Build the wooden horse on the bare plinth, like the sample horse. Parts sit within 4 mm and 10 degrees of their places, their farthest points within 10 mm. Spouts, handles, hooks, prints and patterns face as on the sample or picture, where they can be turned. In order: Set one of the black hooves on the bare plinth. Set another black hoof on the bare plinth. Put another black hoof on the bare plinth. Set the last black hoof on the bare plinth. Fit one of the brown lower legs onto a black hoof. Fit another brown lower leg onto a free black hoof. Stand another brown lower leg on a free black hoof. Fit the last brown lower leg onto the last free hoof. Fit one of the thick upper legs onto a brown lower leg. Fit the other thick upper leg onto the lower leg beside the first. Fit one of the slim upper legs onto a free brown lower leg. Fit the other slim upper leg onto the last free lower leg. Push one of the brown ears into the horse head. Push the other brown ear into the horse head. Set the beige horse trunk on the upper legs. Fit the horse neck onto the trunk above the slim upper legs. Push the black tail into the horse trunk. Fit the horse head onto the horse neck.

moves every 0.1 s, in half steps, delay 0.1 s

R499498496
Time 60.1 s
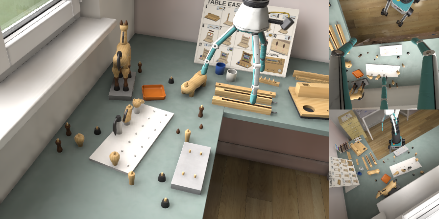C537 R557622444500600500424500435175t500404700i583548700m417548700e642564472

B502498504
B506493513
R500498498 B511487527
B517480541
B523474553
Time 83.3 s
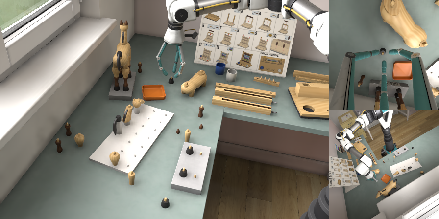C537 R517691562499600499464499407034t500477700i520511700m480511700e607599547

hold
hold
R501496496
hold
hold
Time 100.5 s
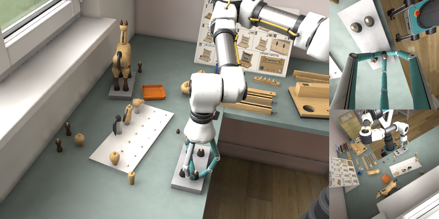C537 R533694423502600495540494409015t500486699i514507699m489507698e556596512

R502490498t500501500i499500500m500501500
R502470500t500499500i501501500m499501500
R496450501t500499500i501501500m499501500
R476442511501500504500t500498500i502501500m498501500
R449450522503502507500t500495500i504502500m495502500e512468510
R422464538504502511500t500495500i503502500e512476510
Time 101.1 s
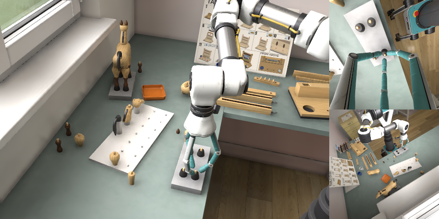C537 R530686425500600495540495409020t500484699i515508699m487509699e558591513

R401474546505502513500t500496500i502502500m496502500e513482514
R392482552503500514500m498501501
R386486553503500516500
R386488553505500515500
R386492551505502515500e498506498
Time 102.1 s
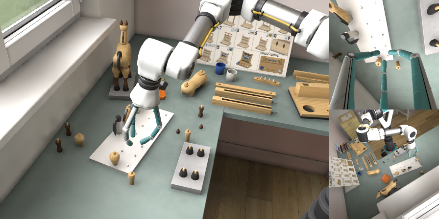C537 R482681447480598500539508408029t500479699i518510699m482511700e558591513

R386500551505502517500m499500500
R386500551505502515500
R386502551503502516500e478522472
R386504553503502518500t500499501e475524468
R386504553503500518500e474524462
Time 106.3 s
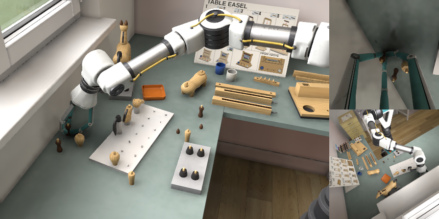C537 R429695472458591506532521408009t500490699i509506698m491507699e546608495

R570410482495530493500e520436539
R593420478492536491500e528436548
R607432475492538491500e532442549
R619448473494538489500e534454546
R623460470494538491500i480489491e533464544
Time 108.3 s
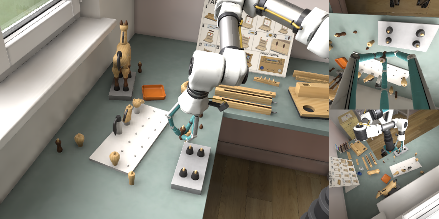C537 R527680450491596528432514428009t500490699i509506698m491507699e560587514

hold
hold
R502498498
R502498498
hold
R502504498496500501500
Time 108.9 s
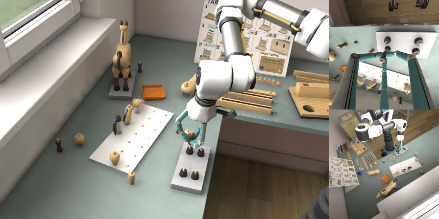C537 R531682450493596529429515431009t500490699i509506698m491507699e559588514

R500508498
R500512500496500501500
R500512500
R502514498
R502516498
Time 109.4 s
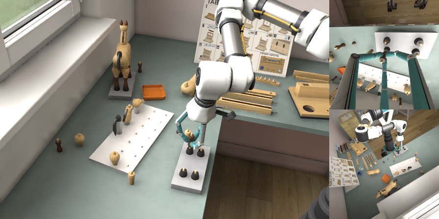C537 R530685450493596526429513431009t500490699i509506698m491507699e560590515

R502518498i480491492
R502520500m521488490
R502520500
R502518500
hold
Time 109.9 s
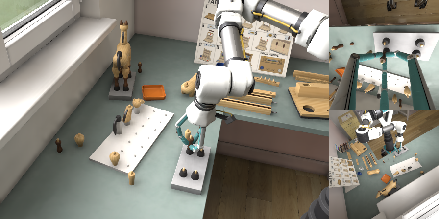C537 R530687450492596526429513431009t500490698i509506698m491507698e559592515

hold
R502504500
R502496498
R502494498
R502496498
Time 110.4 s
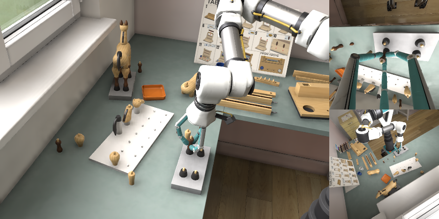C537 R531687450492596526429513431009t500490698i509506698m491507698e560592515

hold
hold
R502496498t500508497i490495496m511493495
R502490498t500499500i499500500m500500501
R503464493i501500500m499500500
R500436490t500498500i501501500m499501500
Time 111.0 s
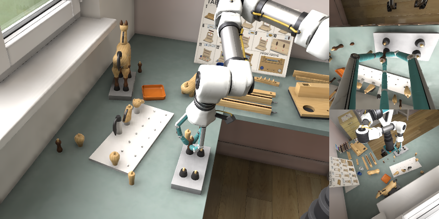C537 R531687450493596526429513431011t500489699i510507699m490508699e560591515

R488426488498496500500t500498500i502501500m499501499
R467434490498492502500t500499499i502501499m499500499
R432456495497486505500t500493500i506503500m494502500e506478501
R398474500495482507500t500493501e499492496
R376488502495478507500t500494501i505502501m495502501
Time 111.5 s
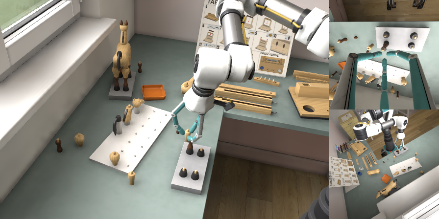C537 R523674448490596524433511427022t500483699i514510699m485510699e561584514

R366496504496476509500
R364502504496476511500
R365504506496476511500i501500500m499500500e482520483
R367506506496474513500e482520481
R367508506496474513500e479522478
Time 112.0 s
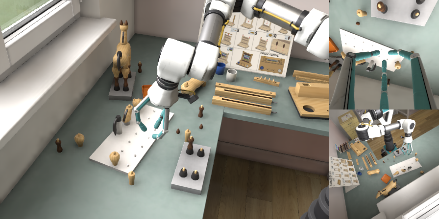C537 R494674449481596518446505416029t500479699i518511699m482511700e557588510

R367510506496474513500e477528474
R367512506498476513500e473530468
R367514506498476513500e470532461
R366514504499476515500e469536457
R367516506499476515500e468536451
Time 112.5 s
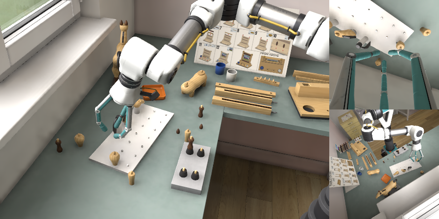C537 R463677450470595512462499407030t500479699i518511699m481511700e551593503

R369518505499476515500
R369522505501476514500
R374524504501478516500
R395528504501480514500
R423530503500486512500
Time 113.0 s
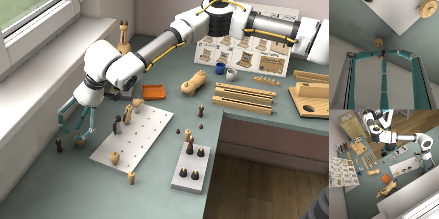C537 R434682451460592505479496402030t500479699i518511699m481511700e543603489

R457522500502492508500
R483512497
hold
hold
hold
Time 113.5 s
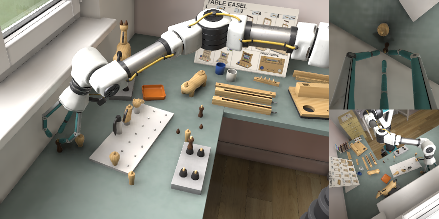C537 R426685451456590503484496401030t500479699i518511699m481511700e542606485

R502516498
R502534498e498518488
R502548498
R500548498
R502540498
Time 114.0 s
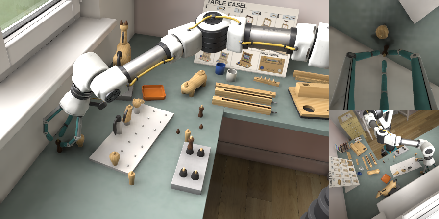C537 R426691451456590503484496401030t500479699i518511699m481511700e542610483

R502530498
R504518497
hold
hold
hold
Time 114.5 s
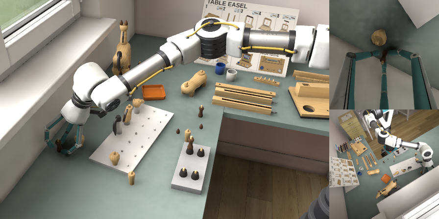C537 R426697451456590503484496401030t500479699i518511699m481511700e542612483

Rt500502500i498499500m502498500
Rt500508500i493496500m507496500
Rt500511500i490494500m510494500
Rt500504499i495497499m506497499
Rt500501500i500499500m501499500
Rt500505499i495497498m506497498
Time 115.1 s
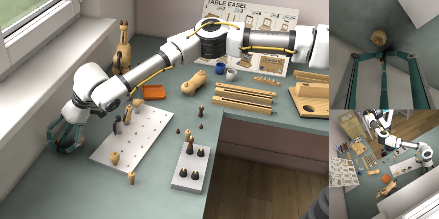C537 R426697451456590503484496401014t500487699i511507699m489507699e542612483

Rt500512497i486492495m514492495
Rt500518493i478487490m522487490
Rt500517493i478487490m522487490
Rm521487490
hold
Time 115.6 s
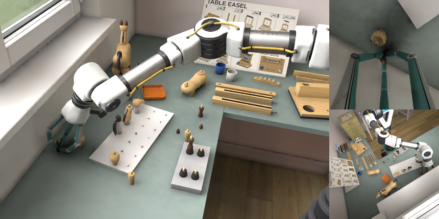C537 R426697451456590504484496401009t500490698i510506699m491506699e542612483

hold
R515472495500502500500
R535448491498506498500
R568430483497510496500e517448556
R597432475497516494500e525442566
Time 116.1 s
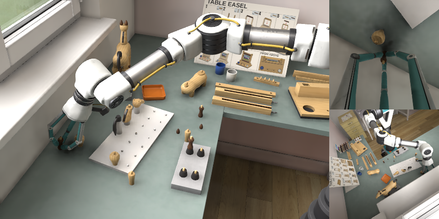C537 R431691450457590504481495402009t500490698i510506699m491506699e543608488

R618440469497518493500e529446568
R626448465497518493500e530454561
R632456464497518493500e531462555
R633464462497520493500e527468546
R633468462497520493500e526470540
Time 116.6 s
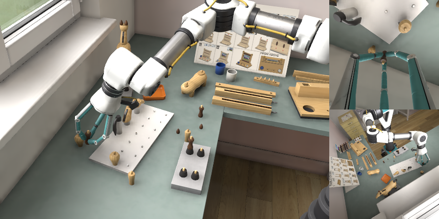C537 R457680444461592507468494405009t500490698i510506699m491506699e550597502

R633472462497520493500
R635476461497520493500
R635480459498520492500
R635482459498520492500e511482512
R635486459498518492500e507482507
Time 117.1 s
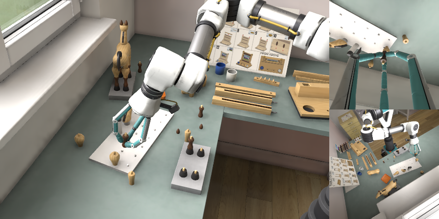C537 R486675436466594510454493411009t500490698i510506699m491506699e554592508

R635492461499518494500e505486503
R635498463499520494500e502490502
R633508462499520494500e494498491
R627518463499520494500e489508486
R602536468499516494500e484524481
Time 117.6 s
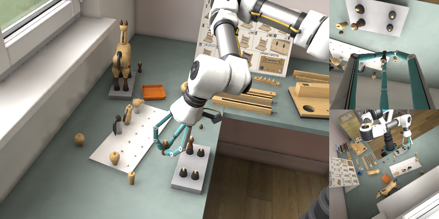C537 R516676428471595513442494419009t500490698i510506699m491506699e554590507

R571546478499514494500e487530484
R538538486
R515520495
hold
hold
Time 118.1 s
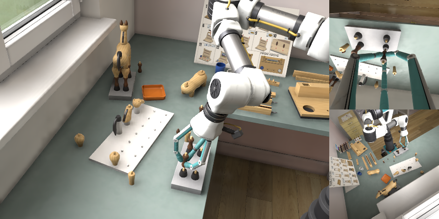C537 R525682426474595515437495423009t500490698i510506699m491506699e552594504

hold
R501504496
R499508496
R499514496
R500514498
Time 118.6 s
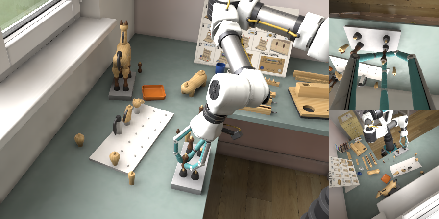C537 R525684426474596515437495423009t500490698i510506699m491506699e551595504

R502516498
R500516498
R500516498
R500520498
R500520498
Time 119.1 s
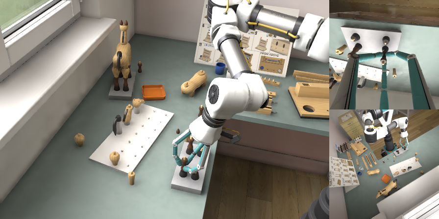C537 R524687426474595515437495423009t500490698i509506698m490506699e551597504

R500518500
R500514500
hold
hold
R500502500
R502496500
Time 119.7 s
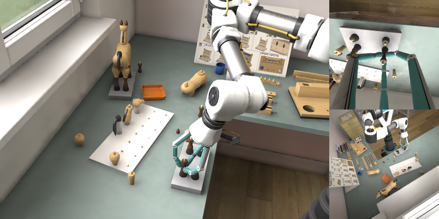C537 R524688426474595515437495423009t500490698i509506698m490505699e551598504

R502496500
R502496498502500500500
hold
Rt500515495m521486490
hold
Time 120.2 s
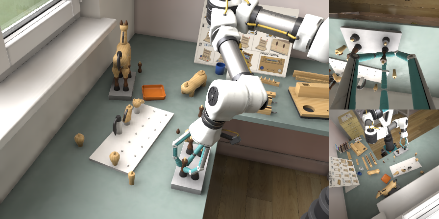C537 R525687426475596515437496423009t500490698i509506698m490505699e551598503

Rt500511497i485490494m516490493
R502496500t500504499i495497498m506497498
R502490500t500500499i500501500m500501500
R506462497t500499500i501501500m499501500
R509430496t500498500i501500500m498500500
R509400506t500497500i502501500m498501500e520434517
R507390525t500495499i504502499m495502499e532430530
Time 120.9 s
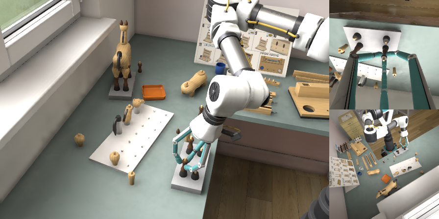C537 R525680426474595515437495423015t500487699i512508699m488507700e552592504

R495398556t500493501i506503500m494503500e555436561
R486414586502500498500m495503500
R476434609t500497501i503501501
R474450619
R469462622504500499500t500499500
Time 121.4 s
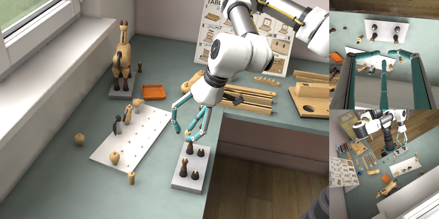C537 R523661441475596515437496422029t500480699i518510699m482510699e567582520

R467468625
R467476625
R466480627e586512565
R466486627504500499500
R464488627
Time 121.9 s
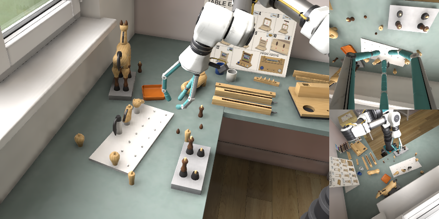C537 R516656469475596516437497422029t500479699i518510699m482511699e585584535

R463492625
R464496627
R466498627504500499500
R464500627e547514523
R464504627
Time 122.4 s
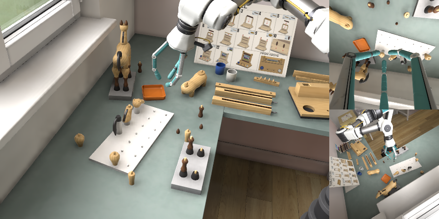C537 R507655497476596518437499422029t500479699i518510699m482511699e597589542

R464506627
R466510627
R464512627504500501500
R463516625e507514505
R463518625504500499500e502508502
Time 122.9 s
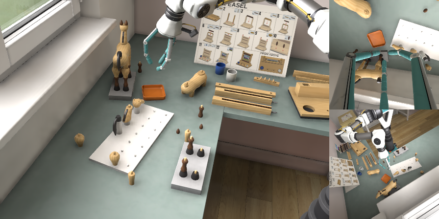C537 R499657526477595519437500422029t500479699i518510699m482511699e602592545

R463522625
R465524623
R465530621504500501500
R465536621
R466542619504498501500
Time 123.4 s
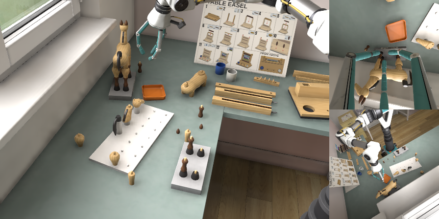C537 R491663553478595520437501422029t500479699i518510699m482511699e599595544

R467550614e454522484
R468564606504500499500e447526478
R469574594e440532473
R478580567
R488574543
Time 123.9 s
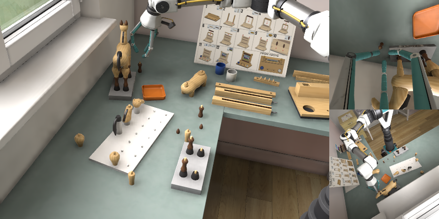C537 R483677577478595521438503422029t500479699i518510699m482511699e589600540

R498550519
R499524504
hold
hold
hold
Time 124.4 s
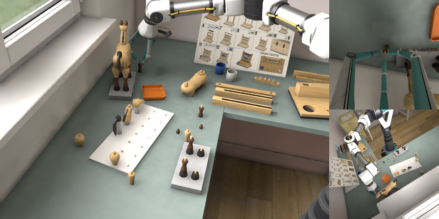C537 R482686581478595521438503422029t500479699i518510699m482511699e587604539

hold
hold
R504494497
hold
R504494497
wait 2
R502514498
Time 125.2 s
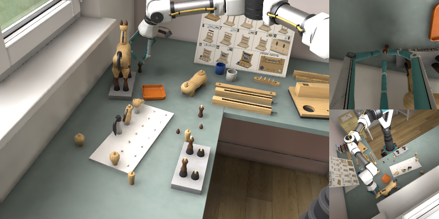C537 R482686581478595522438503422029t500479699i518510699m482511699e587604539

R502532498
R502548498
R502548498502500500500
R500538498
R502528498
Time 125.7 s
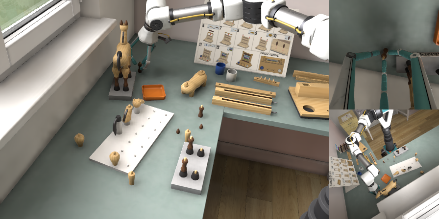C537 R482694581478595522438504422029t500479699i518510699m482511699e586608538

R502514498
hold
R501498496
hold
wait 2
Rt500502500i498499500m502499500
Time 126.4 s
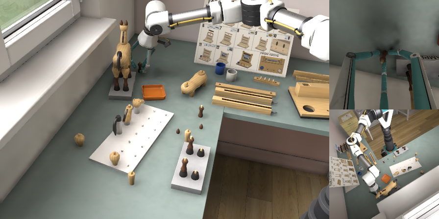C537 R482697581478595522438504422029t500479699i518510699m482511699e585609538

Rt500508500i493496500m507496500
Rt500504500i498499500m502499500
Rt500505499i493496498m507496498
Rt500501500i498499500m501499500
Rt500504500i497498500m503498500
Rt500503501i498499501m502499501
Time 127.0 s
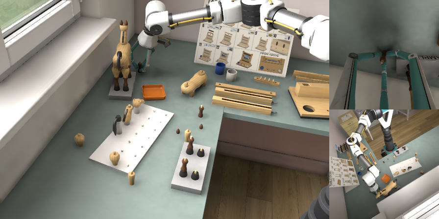C537 R482697581478595522438504422015t500486699i512507699m488507699e585609538

Rt500504500i497498500m503498500
Rt500502499i497498499
Rt500508496i489494495m511494495
Rt500515494i481489491m519489491
Rt500517494i479488491m521488490
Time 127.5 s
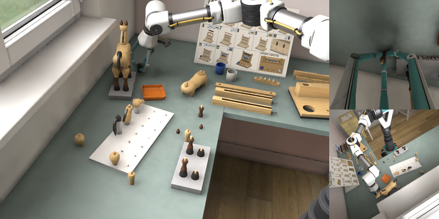C537 R482697581478595522438504422010t500489698i510506699m490506699e585609538

Ri480488491
Rt500515494m520488491
hold
hold
R508468490498504500500
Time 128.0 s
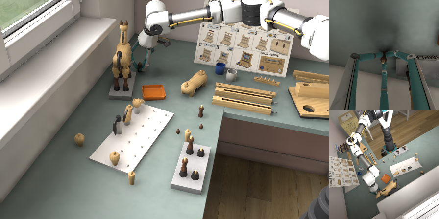C537 R482697581478595522438504422008t500490698i509506698m490506699e585609538

R514440479498508500500e514472509
R525414452496516501500e532458518
R536410426496522499500e536456519
R544418402494524499500e547464521
R550430390494526499500e540470519
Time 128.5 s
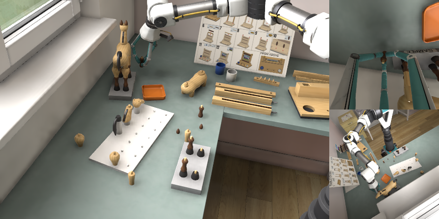C537 R486684573480595522430502428008t500490698i509506698m491506699e593601542

R552444382494526499500
R554454377493526497500
R553462374495526497500
R555470373495526497500
R554474371496528499500e509490502
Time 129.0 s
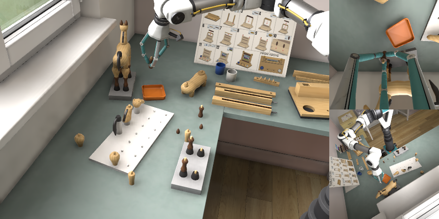C537 R498673547485596522418500443008t500490698i509506698m491506699e600597545

R554478371494528499500e502488500
R554482371494528499500e495486497
R554486369496526499500
R554490369496526499500
R554492369495526497500
